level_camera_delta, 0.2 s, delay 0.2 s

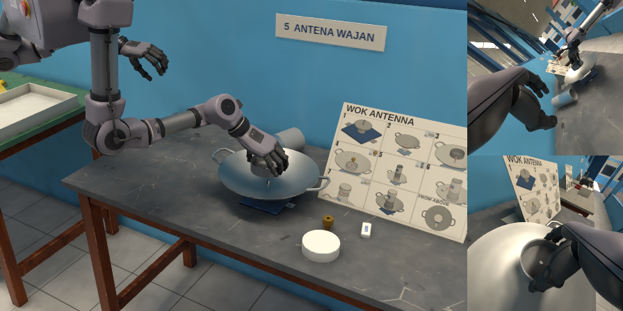R 79 720 1259, 11 95 29, 93 1 -37, 91, tips 15 -3 125, 26 103 125, 5 103 125, -15 97 122, -38 95 107. L -278 573 1609, 54 84 -5, -73 50 46, 49, tips 15 -15 124, 23 -79 125, 5 -79 125, -14 -79 122, -35 -80 109. Base. Camera 1642, -1 49 87, 100 2 0

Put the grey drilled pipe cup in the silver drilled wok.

R506507513500497499485t502526501i499483503m500491500r500500500l500501499 L500500500500500500501t500500500r500500500l500500500 B500500500
